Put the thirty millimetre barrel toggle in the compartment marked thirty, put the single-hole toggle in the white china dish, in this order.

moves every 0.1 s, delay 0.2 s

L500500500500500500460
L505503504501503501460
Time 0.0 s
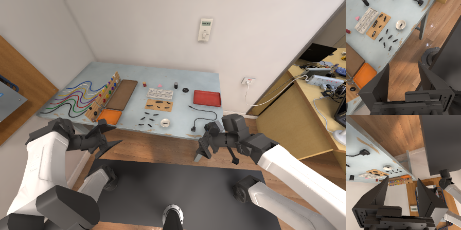C554 R533640306432568527448481417075 L432630316540581543562510422075

L512508511504509503468
L518512516507518507500
L521515519511527510500
L521515519514533512500
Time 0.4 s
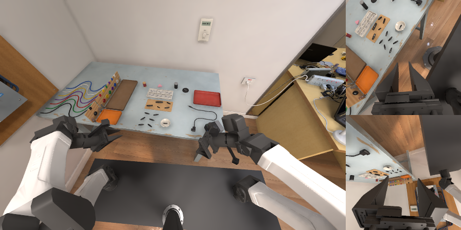C554 R533640306432568527448481417075 L436632319542581542552516416027

L519514517516536513500
L518512516517537513500
L517510517519537513500
L517511517519537513500
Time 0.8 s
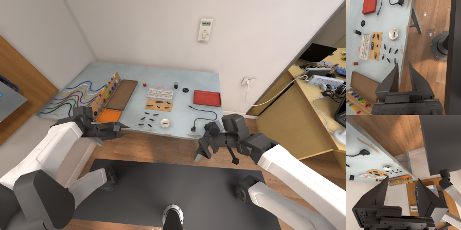C554 R533640306432568527448481417075 L444637326547580537507539408027

L518512517519537512500
L518512517519537511500
L518512518520537511500
L518511518521537511500
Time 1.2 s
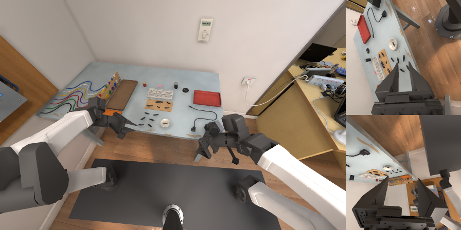C554 R533640306432568527448481417075 L450641332552579533458557429027

L519511517521537510500
L518511516521537509500
L518512516521537509500
L519512516521537508500
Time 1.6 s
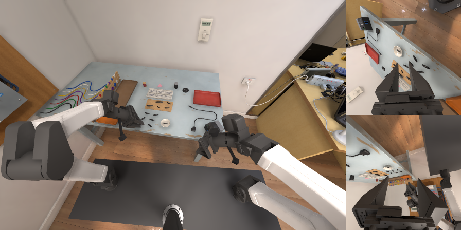C554 R533640306432568527448481417075 L457645338556578528425562476027

L520511517522537507500
L519511517522536506500
L519511517522537506500
L520512517523537505500
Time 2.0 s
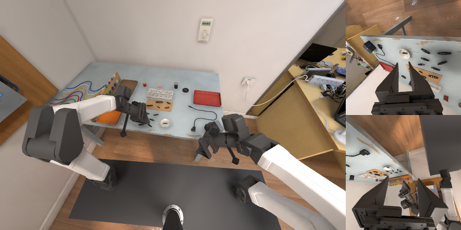C554 R533640306432568527448481417075 L464650344560577522421553530027

L520512517523537504500
L519513516523536503500
L519513516523537503500
L520514515522536502500
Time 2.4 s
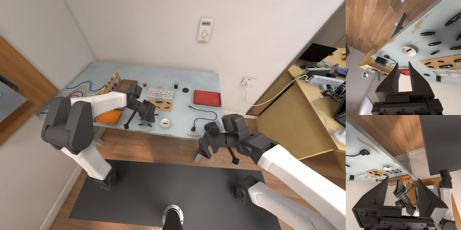C554 R533640306432568527448481417075 L471654351563576515444531577027

L521515516521533501500
L520516515517527500500
L518515514512518500500
L514511511507510499500
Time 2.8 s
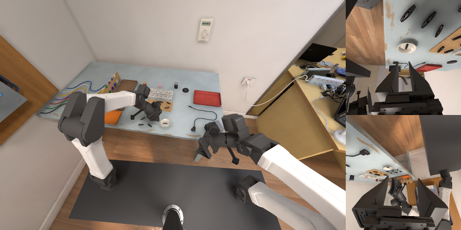C554 R533640306432568527448481417075 L478660356566575507482506598027

hold
hold
hold
L506507501499500500500
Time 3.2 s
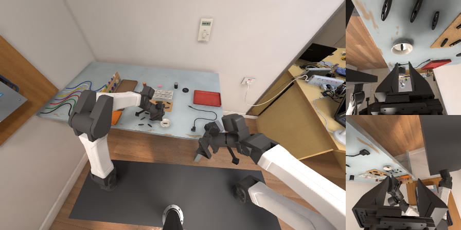C554 R533640306432568527448481417075 L480663359566574506490500600027

L509514501498499500500
L510518500497498499500
L508518500497497499500
L506519500496496499500
L505520499495497500500
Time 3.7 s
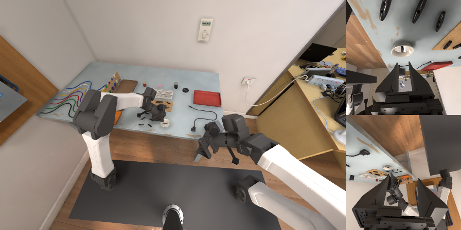C554 R533640306432568527448481417075 L483667359567574506489503599027

L504521498496498500500
L504520497
L504516499
L502512499
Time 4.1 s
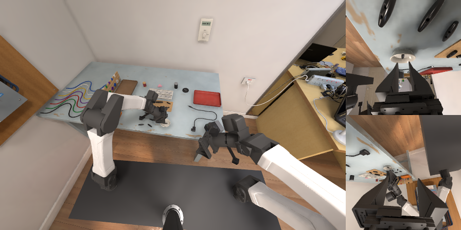C554 R533640306432568527448481417075 L485674359567574505485507599027

L501508499
hold
hold
L500503497499500500473
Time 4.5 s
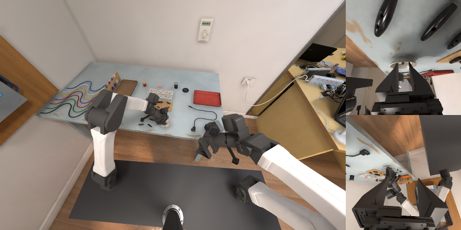C554 R533640306432568527448481417075 L485678360567574505485507599027

hold
L501503497
hold
hold
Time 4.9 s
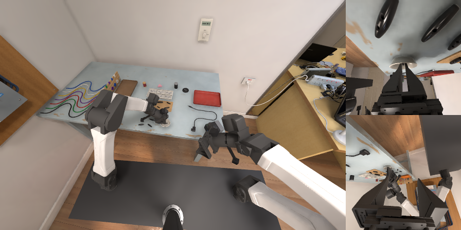C554 R533640306432568527448481417075 L485678359567574505485507599007

hold
L501490498
L500478501
L497469516501497500500
L496466534505495500500
L490472551509490501500
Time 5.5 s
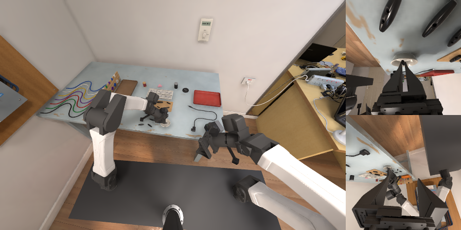C554 R533640306432568527448481417075 L485673360567575505484508598007

L485480558511486501500
L482491559511484502500
L482498559510483502500
L483500561511483502500
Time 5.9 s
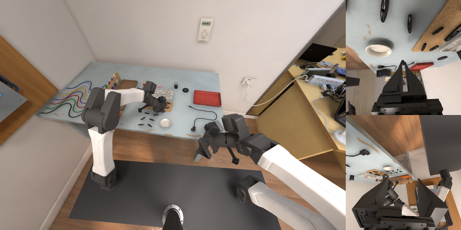C554 R533640306432568527448481417075 L480664381563573525468494595007

L484500562511483502500
L483500564512483502500
L483500564512484502500
L483501563512484502500
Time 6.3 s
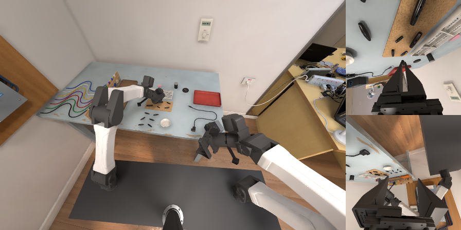C554 R533640306432568527448481417075 L473664404553570548449480584007

L484503562512483502500
L485506558510485502500
L486508553508488502500
L489508541505492501500
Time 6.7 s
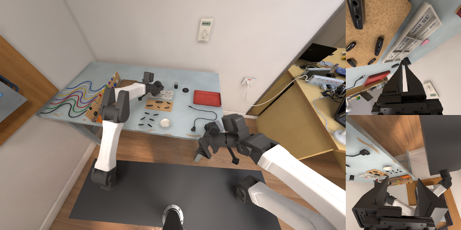C554 R533640306432568527448481417075 L467664427539562568434467568007

L491508529502495501500
L495507515
L497505505500499500500
hold
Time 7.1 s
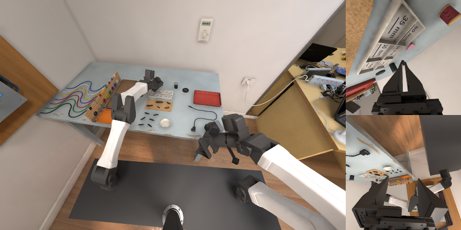C554 R533640306432568527448481417075 L464665439533558574430462561007

hold
L500507502499499499500
L504511505500499498500
L503515507501499498500
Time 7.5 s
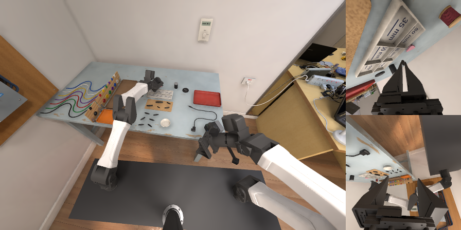C554 R533640306432568527448481417075 L465667439533558574430463561007

L503518505500500497500
L504519504
L507519502500501498500
L502518502
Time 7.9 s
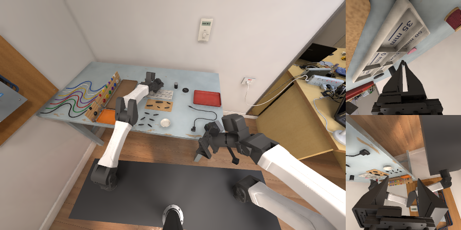C554 R533640306432568527448481417075 L467672441535557575429464561007

L502514501
L501509500
L501505500
hold
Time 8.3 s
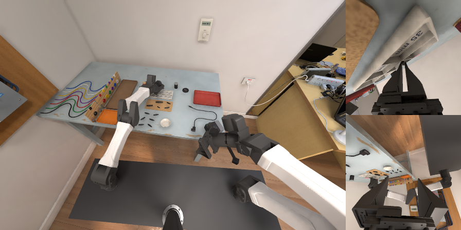C554 R533640306432568527448481417075 L467676442535556575429464560007

hold
L500503500500500499510
L499502501
hold
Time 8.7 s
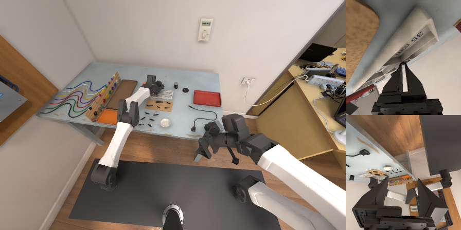C554 R533640306432568527448481417075 L466676442535556575428464560007

L501500500
L500489500
L500476499
L497461495
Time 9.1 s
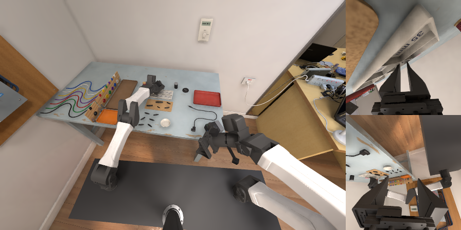C554 R533640306432568527448481417075 L466675443535556575428464560017

L493446493500500500540
L488442487501500500540
L483446483501500499540
L482461480501500499519
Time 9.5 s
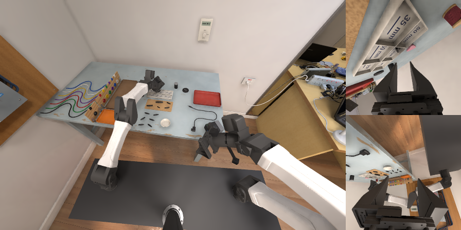C554 R533640306432568527448481417075 L464660440535557574428465561056

L485476484
L492490489
L497497494
hold
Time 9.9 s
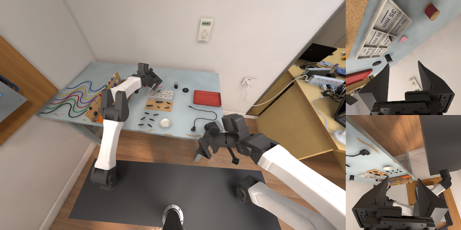C554 R533640306432568527448481417075 L459650434535556575428465560075

hold
R492503507500500500460 L499493501501501500500
R483507516500499500460
R472512527501498499460
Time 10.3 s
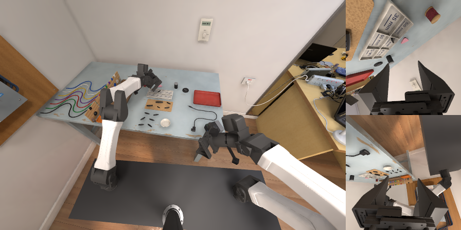C554 R532641306432568527448481417073 L459651433535557574428466561075

R464513534502497498477
R458513538503496497500
R455512539503496497500
R455513539503496497500
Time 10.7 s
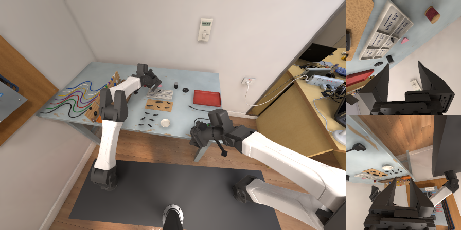C554 R519645318432569525451483415033 L459651433535557574428466561075

R455515538503495497500
R457516537502495497500
R458516535502495497500
R457517536503495497500
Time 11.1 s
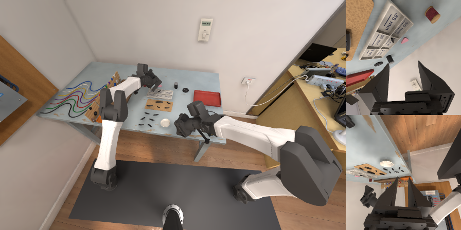C554 R502650332434571524456488411027 L459651433535557574428466561075

R456518536503495496500
R456519537503495496500
R457519537503495496500
R458520536503495497500
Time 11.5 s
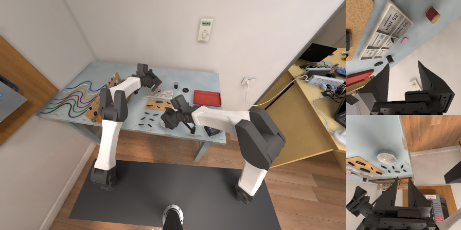C554 R486656346435572523461494408027 L459651433535557574428466561075

R458522535503495497500
R461522531502495497500
R464521529501496497500
R472518523
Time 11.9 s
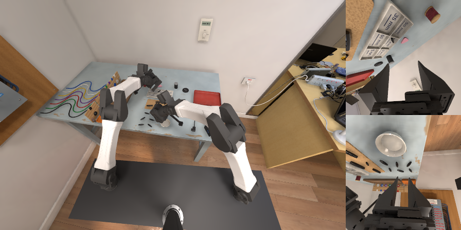C554 R469662359435573522466499406027 L459651433535557574428466561075

R481515516500499498500
R490510508
hold
hold
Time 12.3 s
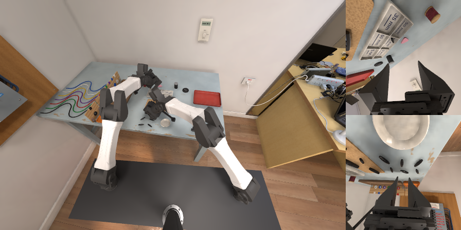C554 R461666366436574522468500405027 L459651433535557574428466561075

hold
R496509502
R494516504500499499500
R494521504499498499500
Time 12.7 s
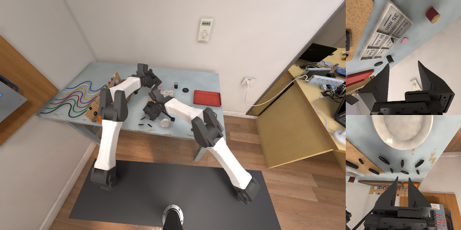C554 R461667367436574521468500405027 L459651433535557574428466561075

R496522502
R495521500499498499500
R496520500
R496517500
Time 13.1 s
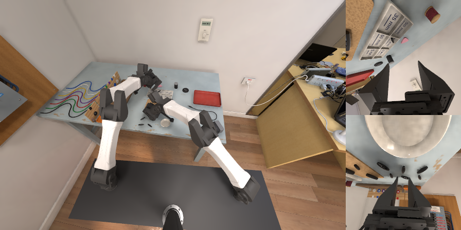C554 R460675369437575520469499405027 L459651433535557574428466561075

R498514500
R499509500
hold
hold
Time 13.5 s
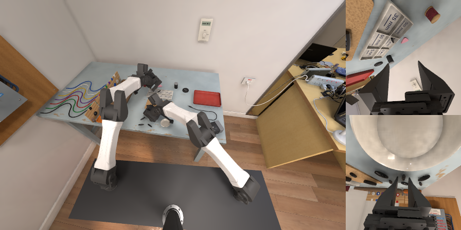C554 R459679369437575520469499405027 L459651433535557574428466561075

R499506497499499500473
R500506498
hold
R499506497500499499500
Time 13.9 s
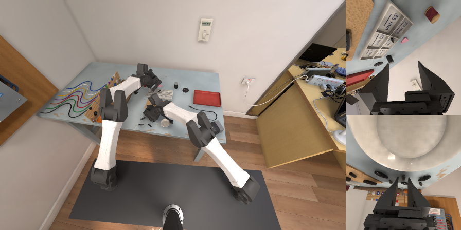C554 R459679369436574520469499405010 L459651433535557574428466561075

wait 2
R502494499
R504483498
R511469493500503500500
R521460491501508501500
R536463487501513501500
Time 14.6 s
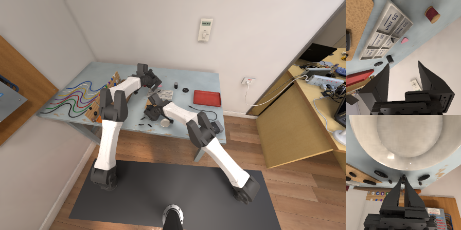C554 R460676369437575520469499405009 L459651433535557574428466561075

R546475486502516502500 L500493501
R551489484502518502500
R548500484501516501500
R537504487500512500500
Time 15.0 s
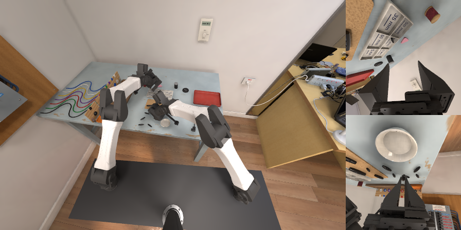C554 R473665364440574531454500411009 L459651433536557574428466561075

R526504490500507500500
R515503494
hold
hold
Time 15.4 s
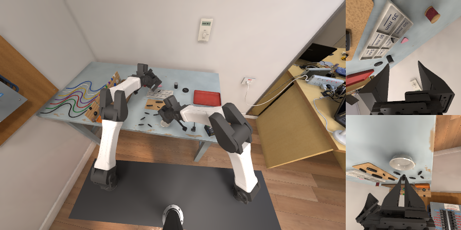C554 R486667359444573539442500418009 L459651433535557574428466561075

R502497501
hold
R501498502
R499502505
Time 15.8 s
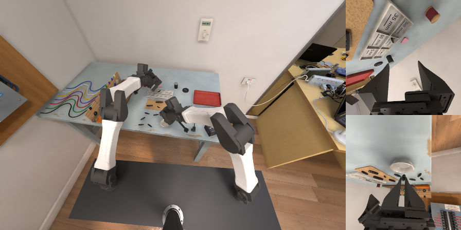C554 R487668359445574539442500419009 L459651433535557574428466561075

R497508507500502501500
R496514509
R497518509500502500500
R498519506
R500518506
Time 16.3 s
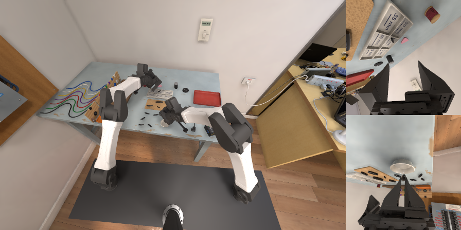C554 R485671360445573540441499419009 L459651433535557574428466561075

R500515506
R499512504
R499507503
hold
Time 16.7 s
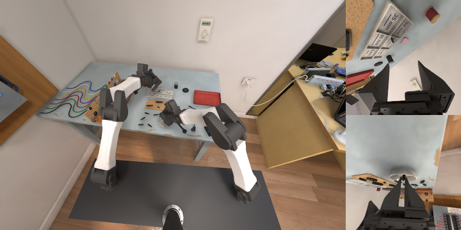C554 R485677361445574540441499419009 L459651433535557574428466561075

hold
R501501503500501500510
hold
hold
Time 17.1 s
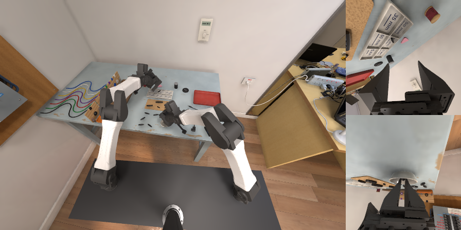C554 R485678362445574540441499419010 L459651433535557574428466561075

hold
R501500502
R501490501
R502477500
R505459499
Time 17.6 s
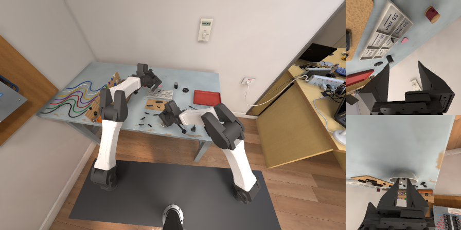C554 R484677362445573540441499419019 L459651433535557574428466561075

R507445497501501501540
R513443492501501501540
R519450486501501501540
R522465483500501500540
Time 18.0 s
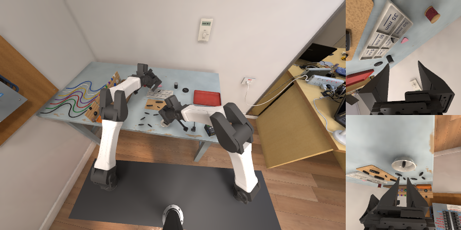C554 R488661360445574540440499420019 L459651433535557574428466561075

R520480484500500500540
R513492490499500499540
R507497494499500499533
R503499498
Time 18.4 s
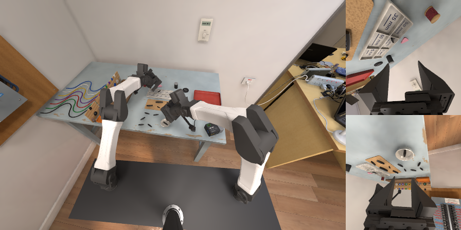C554 R494651355445573541440500420059 L459651433535557574428466561075

hold
hold
hold
hold
